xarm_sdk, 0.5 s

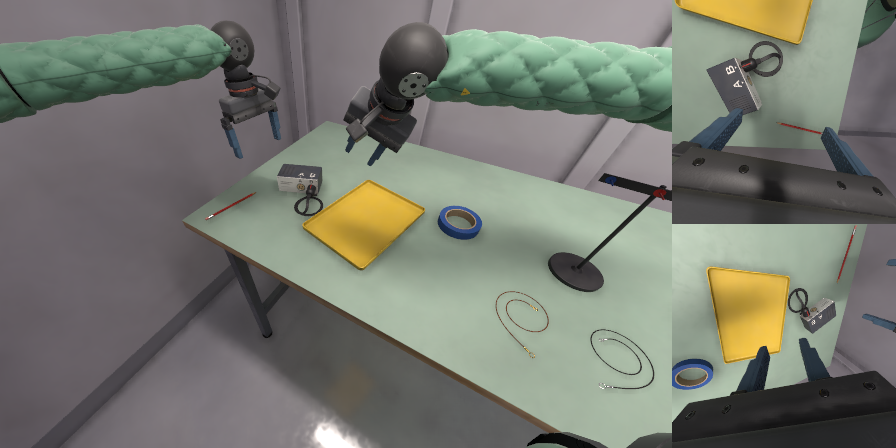R 635 -112 1111, 43 20 -88, 42 82 39, 42. L 798 122 1056, -5 -6 -100, -68 74 -1, 110. Camera 145 -9 1398, 71 -7 -70, -10 -99 0
right.set_servo_cartesian([634.8, -111.8, 1110.5, 156.1, 15.5, 145.9])
right.set_gripper_position(324)
left.set_servo_cartesian([798.0, 122.3, 1056.1, -179.2, -4.5, -137.4])
left.set_gripper_position(850)

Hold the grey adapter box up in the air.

right.set_servo_cartesian([650.9, -59.2, 1109.2, 141.2, 17.1, 126.9])
left.set_servo_cartesian([844.9, 67.7, 1000.3, -179.4, -6.5, -116.5])
